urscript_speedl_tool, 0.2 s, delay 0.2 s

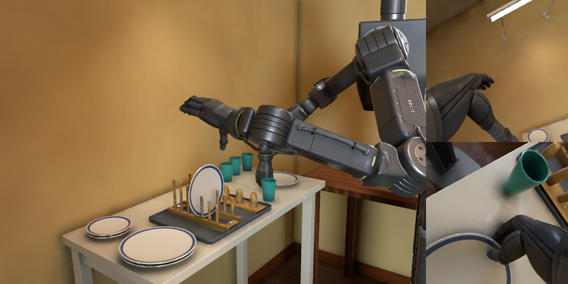R 230 567 1605, 31 81 51, -42 59 -69, 17, tips 13 24 104, 18 54 105, 3 53 104, -10 55 102, -23 57 92. L -21 167 868, -43 58 70, 59 76 -27, 81, tips 13 20 98, 18 -99 98, 4 -100 100, -11 -100 96, -24 -97 79. Base. Camera 1386, -1 23 97, 100 3 0

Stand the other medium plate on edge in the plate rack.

speedl(in_tool([0.000, -0.023, -0.012, 0.70, 0.01, -0.02]), a=5) # right
rq_move(195) # right
set_thumb([0.000, 0.000, 0.000]) # right
set_index([0.000, 0.000, 0.000]) # right
set_middle([0.000, 0.007, 0.007]) # right
set_ring([0.000, 0.000, 0.000]) # right
set_little([0.000, 0.000, 0.000]) # right
speedl(in_tool([-0.001, -0.001, 0.002, 0.00, 0.00, 0.00]), a=5) # left
rq_move(0) # left
set_thumb([0.000, 0.000, 0.000]) # left
set_index([0.000, 0.000, 0.000]) # left
set_middle([0.000, 0.000, 0.000]) # left
set_ring([0.000, 0.000, 0.000]) # left
set_little([0.000, 0.000, 0.000]) # left
set_base([0.000, 0.000, 0.00])
